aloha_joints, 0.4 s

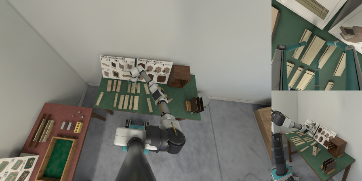R joints 58 -2 -59 44 -134 86 -52, 607 100 39, 0 -1 -100, 1 -100 1, 86, tips 0 -50 200, 43 25 200, -42 25 199. Torso joints 480. Base. Camera 37 21 1181, 39 4 -92, 12 -99 1
[1.011, -0.036, -1.028, 0.770, -2.347, 1.501, -0.907, 0.49, 0.000, -0.050, 0.200, 0.043, 0.025, 0.200, -0.042, 0.025, 0.199, 0.480, 0.000, 0.000, 0.000]

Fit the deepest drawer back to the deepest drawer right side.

[1.014, -0.050, -1.029, 0.754, -2.352, 1.499, -0.907, 0.50, 0.000, -0.050, 0.200, 0.044, 0.025, 0.200, -0.043, 0.025, 0.199, 0.480, 0.000, -0.001, 0.000]
